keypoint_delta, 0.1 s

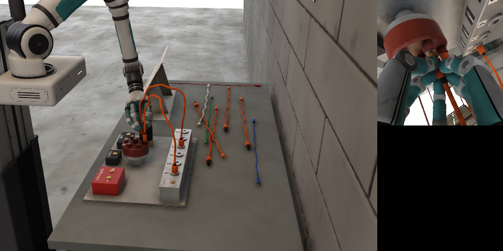R -180 695 1461, 17 70 -70, 21 -72 -66, 14, tips 0 -17 146, 11 -4 145, 8 11 145, -9 11 146, -11 -4 145. Base. Camera 832, 0 42 91, 100 0 0

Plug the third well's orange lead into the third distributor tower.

R500504500499503503501496497t499525482i466512468m478472471r520473474l534512468 B500500500
